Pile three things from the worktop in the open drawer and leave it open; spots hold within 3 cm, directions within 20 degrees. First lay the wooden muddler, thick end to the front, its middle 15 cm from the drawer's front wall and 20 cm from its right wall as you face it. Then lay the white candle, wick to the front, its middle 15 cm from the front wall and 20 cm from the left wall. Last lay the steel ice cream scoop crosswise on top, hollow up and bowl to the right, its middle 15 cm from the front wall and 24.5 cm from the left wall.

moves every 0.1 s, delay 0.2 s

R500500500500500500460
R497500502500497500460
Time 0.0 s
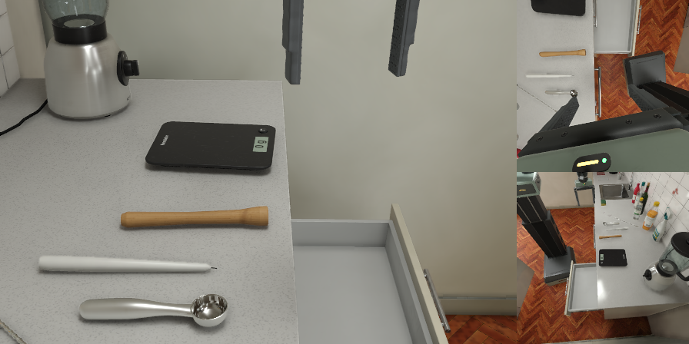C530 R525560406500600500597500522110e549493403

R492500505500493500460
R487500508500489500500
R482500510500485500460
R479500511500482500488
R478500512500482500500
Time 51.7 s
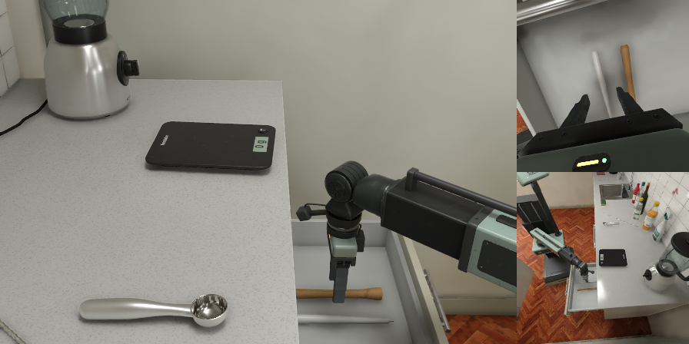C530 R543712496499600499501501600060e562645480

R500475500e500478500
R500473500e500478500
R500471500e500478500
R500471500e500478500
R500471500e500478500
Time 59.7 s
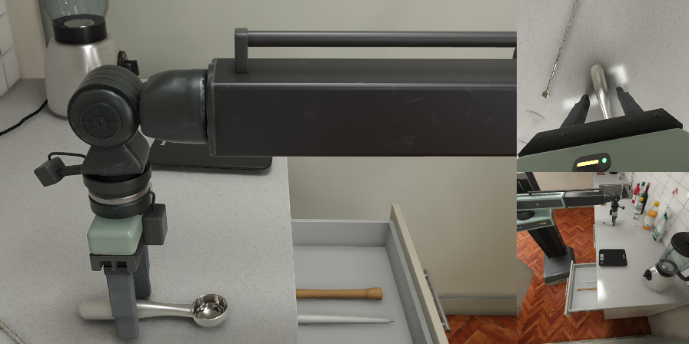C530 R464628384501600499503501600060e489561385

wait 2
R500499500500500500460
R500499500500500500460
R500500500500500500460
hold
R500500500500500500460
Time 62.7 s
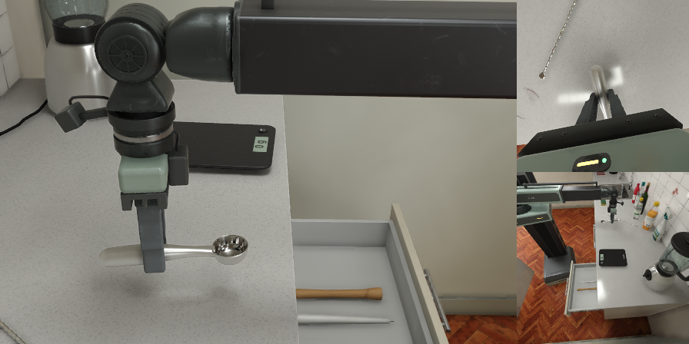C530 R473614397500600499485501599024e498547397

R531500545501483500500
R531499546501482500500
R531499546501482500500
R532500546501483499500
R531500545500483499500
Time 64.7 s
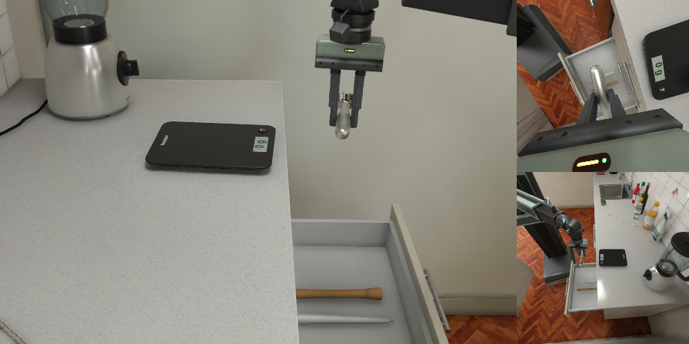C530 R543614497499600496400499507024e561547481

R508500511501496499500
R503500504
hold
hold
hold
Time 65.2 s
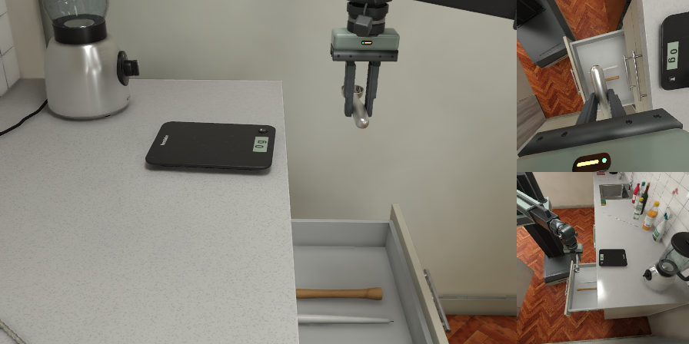C530 R546614501500600497400500501024e565547486

R500501500
R500504500e500505500
R500508500e500509500
R500512500e500512500
R500515500e500515500
R500518500e501518500
R500521500e501520499
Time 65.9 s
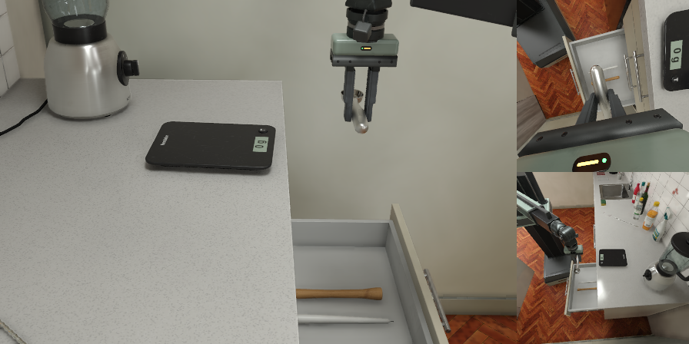C530 R546618501500600497400500501024e565552486

R500523500e501522499
R500526500e500522499
R500528499e501522499
R500528499e501522499
R500529500e501522500
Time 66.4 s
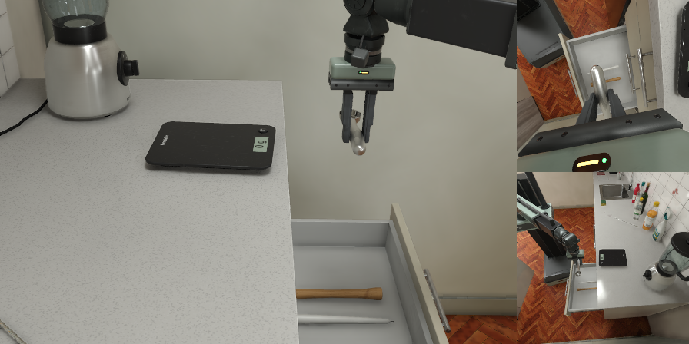C530 R546630501500600497400500501024e565564486

R500528500e500522500
R500529500e501522500
R500528500e501522500
R500528500e501522500
R500528500e501522500
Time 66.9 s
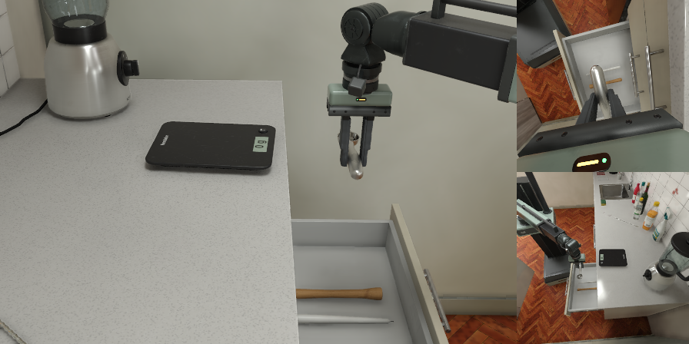C530 R546642501500600497400500501024e565576486

R500528500e501522500
R500528500e501522500
R500529500e501522500
R500529500e501522500
R500527500e501522500
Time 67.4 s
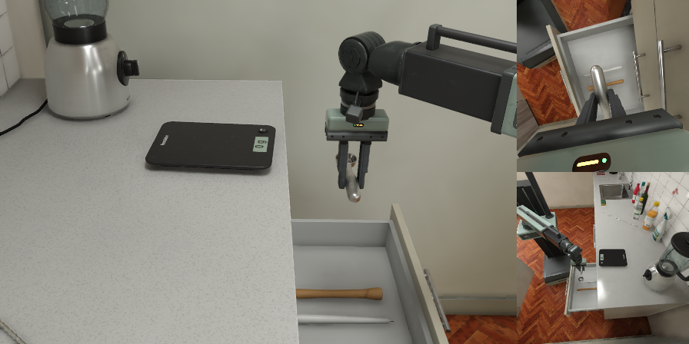C530 R546655501500600497400500501024e565589486

R500528500e501522500
R500528500e501522500
R500528500e501522499
R500529500e501522499
R500529500e501522499
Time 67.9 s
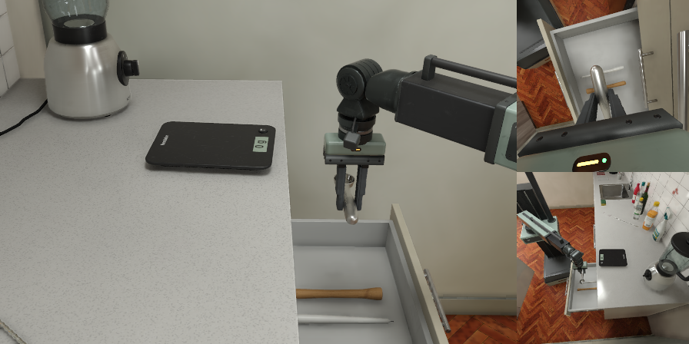C530 R546667501500600497400500501024e564601486

R501529500e501522500
R501529500e501522500
R500529500e501522500
R500528500e500522500
R500529500e500522499
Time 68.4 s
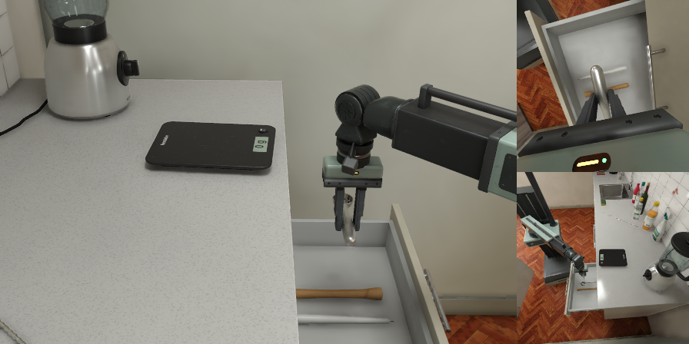C530 R546680501500600497400500501024e565614486

R500528500e500522500
R500528500e500522500
R500527500e501522500
R500528500e501522500
R500528500e500522499
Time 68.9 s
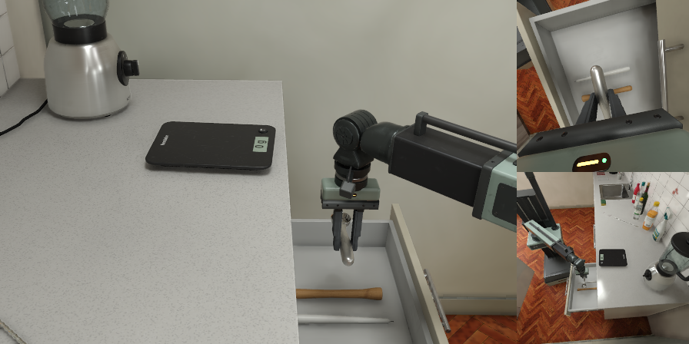C530 R546692501500600497400500501024e565626486

R500528500e501522499
R500528500e501522499
R500527500e501522500
R500525500e501522500
R500521500e501522500
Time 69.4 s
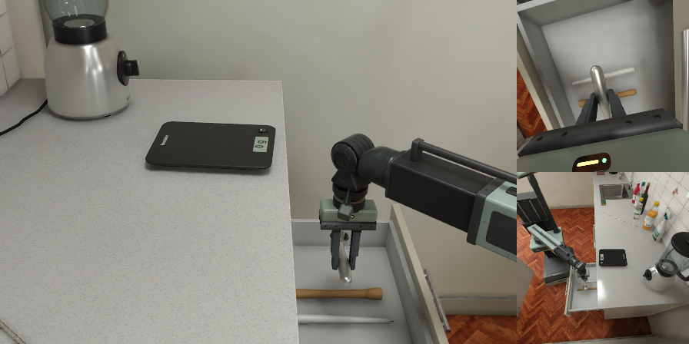C530 R546705501500600497400500501024e565639486

R500516500e501517500
R500510500e501511499
R500506500e501507499
Re501504499
hold
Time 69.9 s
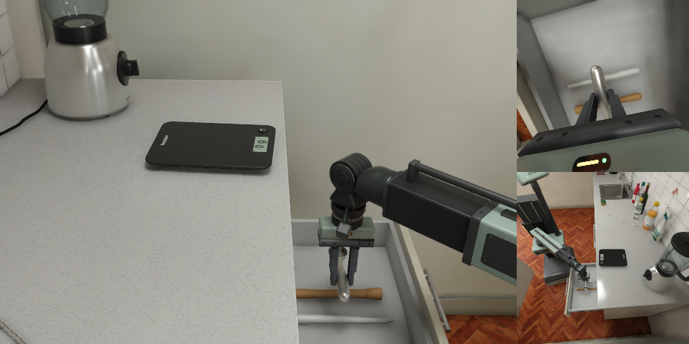C530 R546713501500600497400500501024e565647486

hold
hold
R500501500
R500506500e501507499
R500514500e501515499
R500522500e501520499
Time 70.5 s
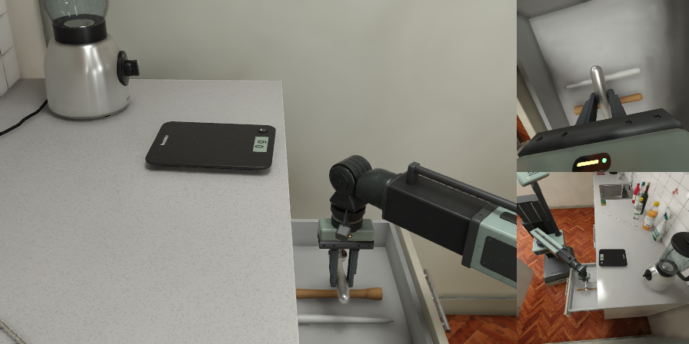C530 R546715501500600497400500501024e565648486

R500527500e501522499
R500529500e501523499
R500528500e501522499
R500525500e501522499
R500517500e501518500
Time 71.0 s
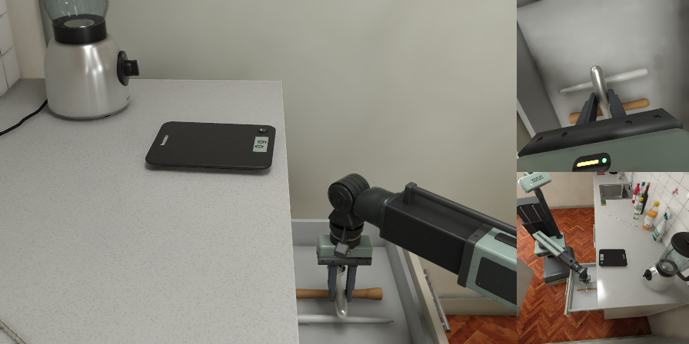C530 R546728501500600497400500501024e565660486

hold
hold
hold
hold
hold
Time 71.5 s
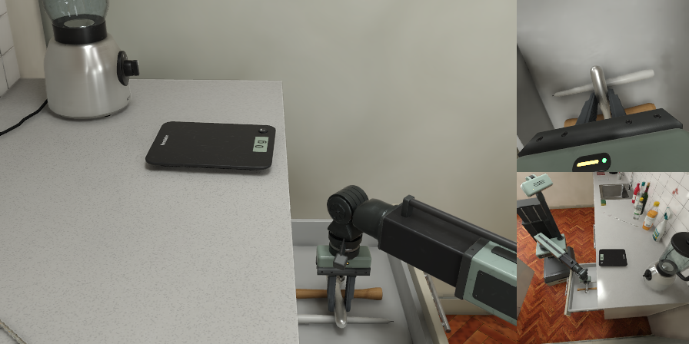C530 R546731501500600497400500501024e564664486

hold
R500501500
R500502500
R500503500
R500504500
R500504500
R500499500
hold
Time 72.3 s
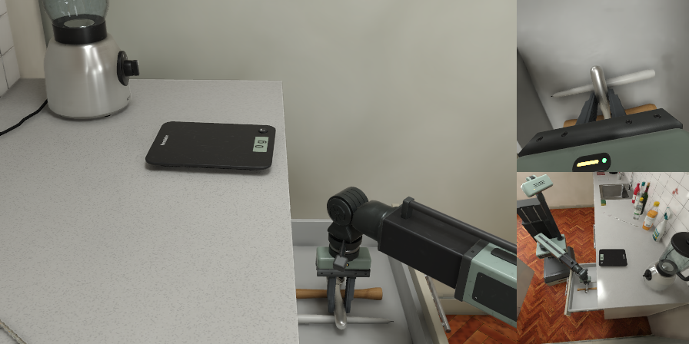C530 R546733501500600497400500501025e564666486

hold
hold
hold
R500500500500500500535
hold
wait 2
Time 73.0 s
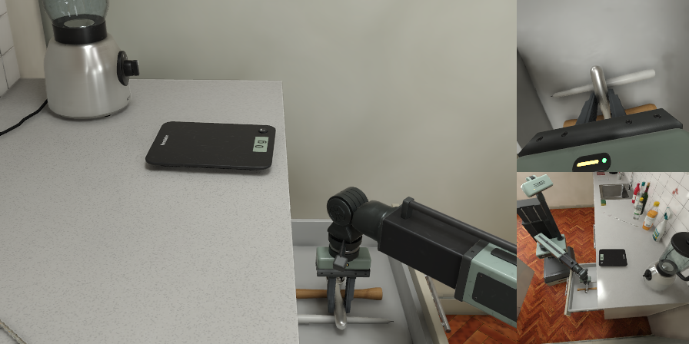C530 R546732501500600497400500501024e564665486

hold
hold
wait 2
R500499500
R500495500e500495500
R500488500e500488500
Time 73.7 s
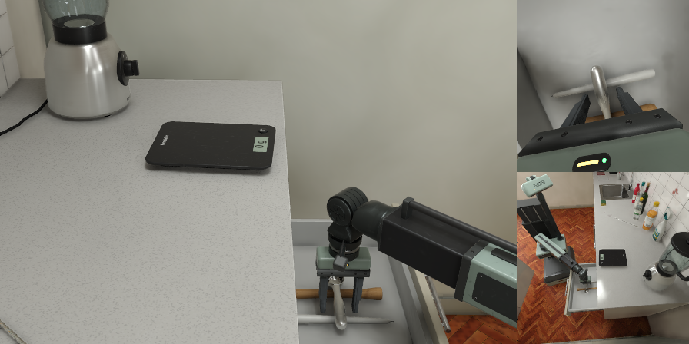C530 R546732501500600497400500501059e564665486

R500480500e500482500
R500474500e500478500
R500470500e500477500
R500470500e500478500
R500471500e500478500
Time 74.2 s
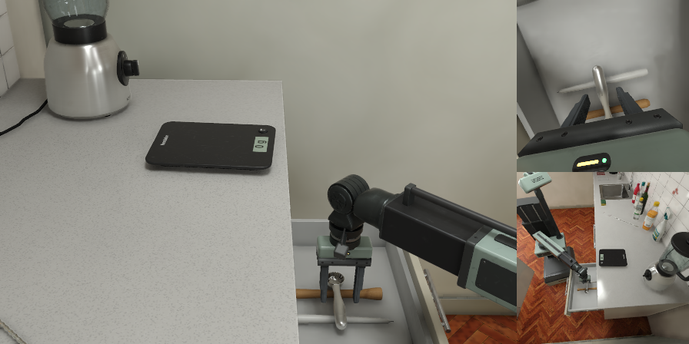C530 R546722501500600497400500501059e564655486

R500472500e500478500
R500472500e500478500
R500471500e500478500
R500471500e500478500
R500472500e500478500
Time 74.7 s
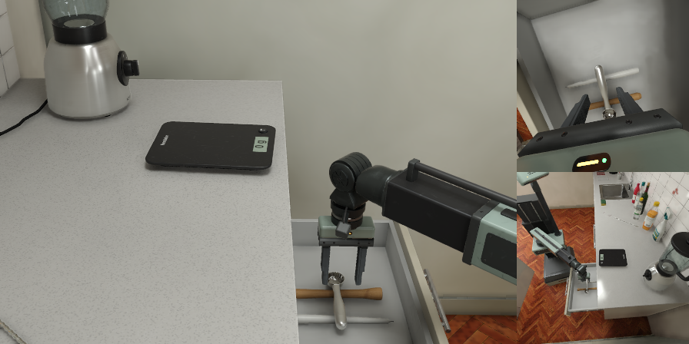C530 R546710501500600497400500501059e564643486

R500474500e500478499
R500480500e500481499
hold
hold
hold
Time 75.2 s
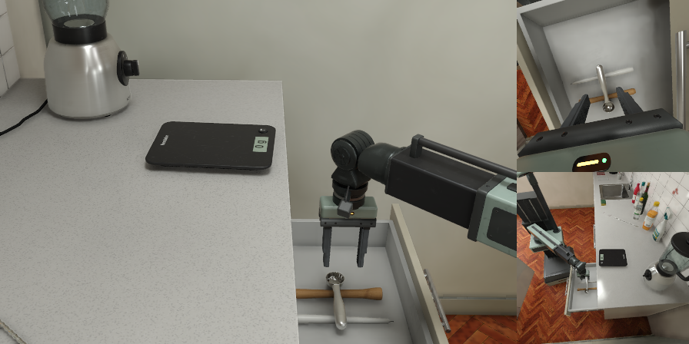C530 R546700501500600497400500501059e564633486

hold
hold
hold
hold
hold
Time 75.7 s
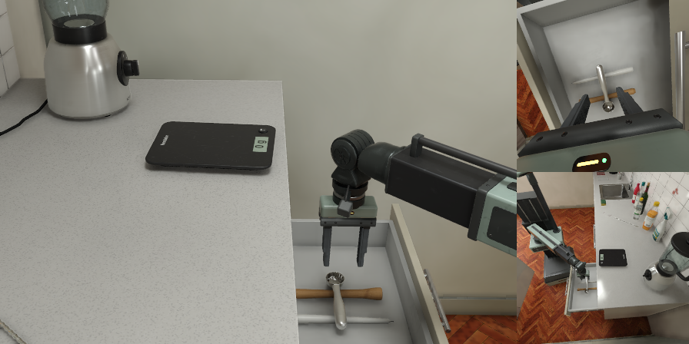C530 R546700501500600497400500501059e564633486

hold
hold
hold
hold
hold
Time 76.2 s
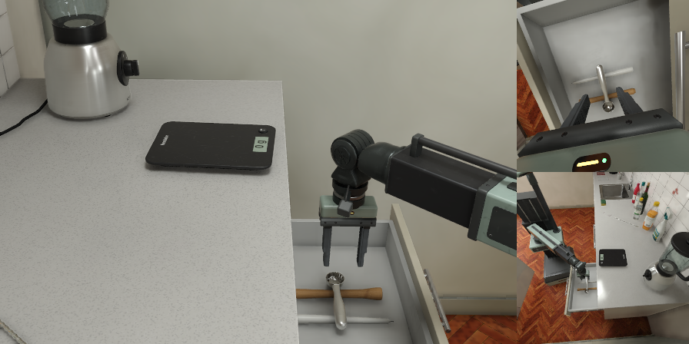C530 R546700501500600497400500501059e564633486

done
